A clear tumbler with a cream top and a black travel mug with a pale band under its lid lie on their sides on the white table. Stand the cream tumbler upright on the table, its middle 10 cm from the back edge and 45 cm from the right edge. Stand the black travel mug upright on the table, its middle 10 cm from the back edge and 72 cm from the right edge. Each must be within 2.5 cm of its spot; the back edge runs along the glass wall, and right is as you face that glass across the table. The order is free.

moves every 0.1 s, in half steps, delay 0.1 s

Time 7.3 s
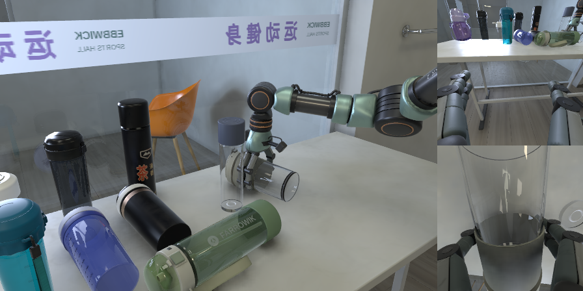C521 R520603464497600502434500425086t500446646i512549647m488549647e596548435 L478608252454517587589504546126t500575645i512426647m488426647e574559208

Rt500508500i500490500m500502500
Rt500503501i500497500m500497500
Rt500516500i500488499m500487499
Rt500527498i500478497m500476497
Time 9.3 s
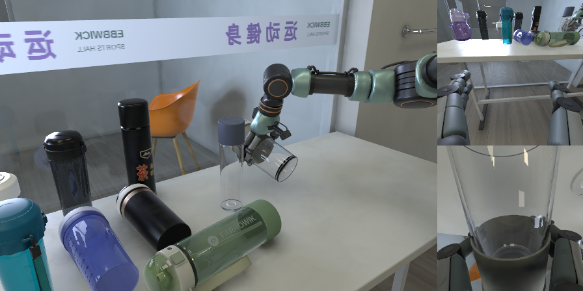C521 R520588475482592534425509434067t500456644i512540646m488541646e610533445 L478608252454517587589504546126t500575645i512426647m488426647e574559208

R502476534531510519500
R504476533531510519500
R507476534531512519500
R508478536531512519500
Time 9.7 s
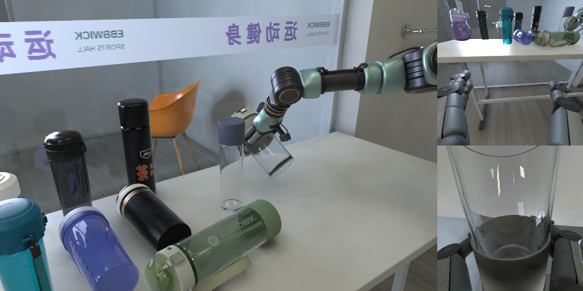C521 R520583483473579555419512443067t500456644i512540646m488541646e614525448 L478608252454517587589504546126t500575645i512426647m488426647e574559208

R510480537529512520500
R512482536529510520500
R514484535529510520500
R516486535530510522500
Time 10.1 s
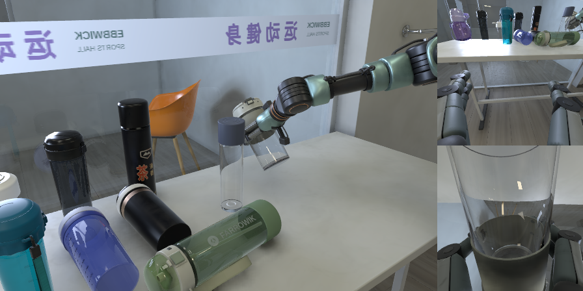C521 R522579491468562572413511452067t500456644i512540646m488541646e617522448 L478608252454517587589504546126t500575645i512426647m488426647e574559208

R519488533530510522500
R522488534531510521500
R521490532531508521500
R521490532531508521500
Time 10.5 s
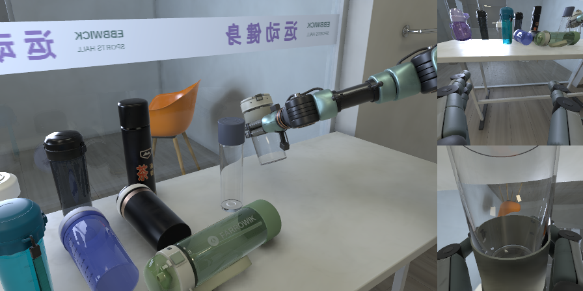C521 R525577499465540585409507460067t500456644i512540646m488541646e621528445 L478608252454517587589504546126t500575645i512426647m488426647e574559208

R523492531531508521500
R524492529529508520500
R527494525529508520500
R525496522529506520500
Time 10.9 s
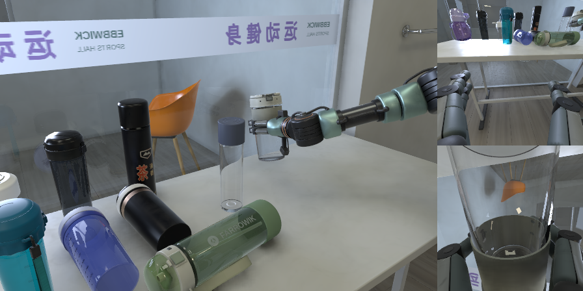C521 R530576506466516593406501466067t500457644i512540646m488541646e623538439 L478608252454517587589504546126t500575645i512426647m488426647e574559208

R521514512523504516500
R513530505516502510500
R507524501
hold
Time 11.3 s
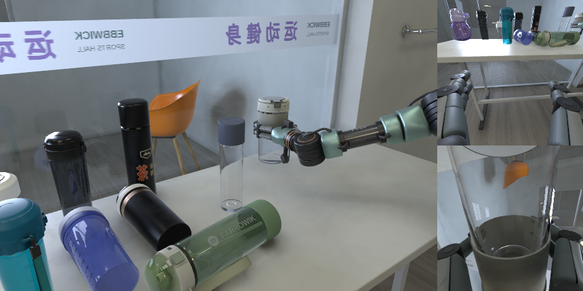C521 R533580508468502595405497468067t500457644i512540646m488541646e622548431 L478608252454517587589504546126t500575645i512426647m488426647e574559208

R502496499
hold
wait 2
R502512499
R503528501497500499500
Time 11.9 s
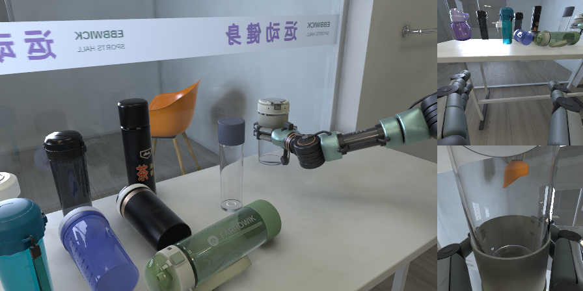C521 R533580508467502595405498468067t500457644i512540646m488541646e622548431 L478608252454517587589504546126t500575645i512426647m488426647e574559208

R503530501
R502520499
hold
R503510501
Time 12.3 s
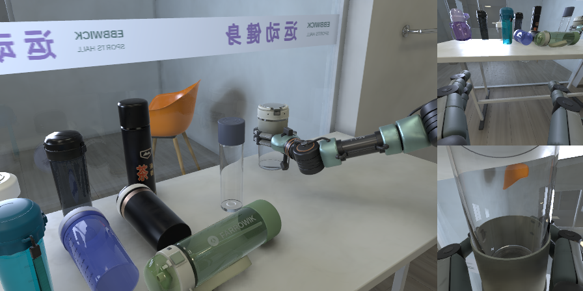C521 R533585507468503595405498468067t500457644i512540646m488541646e621552429 L478608252454517587589504546126t500575645i512426647m488426647e574559208

hold
hold
R503510501t500518499i500480497m500480497
Rt500506500i500493500m500493500
Rt500499500i500501500m500501500
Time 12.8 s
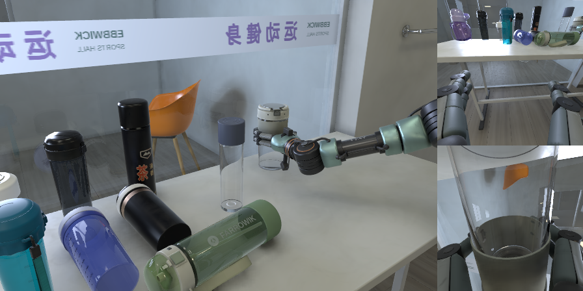C521 R533585507468503595405498468068t500456645i512541647m488542646e621552428 L478608252454517587588504546126t500575645i512426647m488426647e574559208

Rt500498500i500502500m500502500
R503508503t500497500i500503500m500503500
Rt500496500i500504500m500504500
Rt500488500i500513500m500512500
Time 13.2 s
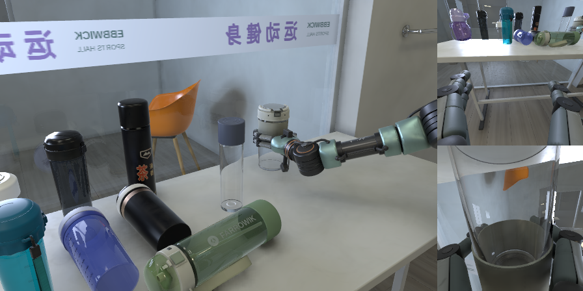C521 R533586508467504594405498468073t500453644i512543647m488544646e621552428 L478608252454517587589504546126t500575645i512426647m488426647e574559208

Rt500484501i500520500m500519500
Ri500518500m500517500
Rt500490501
Rt500495500
